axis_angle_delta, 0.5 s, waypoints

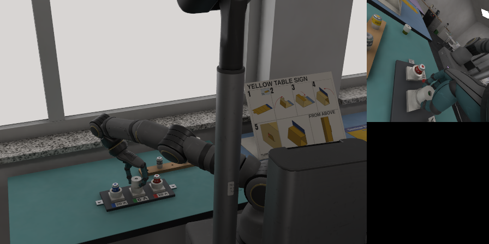R 429 284 54, 2 -1 -100, -60 -80 0, 23, tips 3 21 103, 21 55 105, 1 58 105. Base. Camera -775 436 792, 89 -23 -40, -25 -97 -1

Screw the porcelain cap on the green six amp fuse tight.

position: -0.1 -0.1 0.1; rotation: 0.14 0.67 -0.72 0.4; gripper: 2.4; thumb: 0.0 -0.1 0.0; index: 0.0 0.1 0.0; middle: 0.0 0.1 0.0
base: 0.0 0.0 0.0
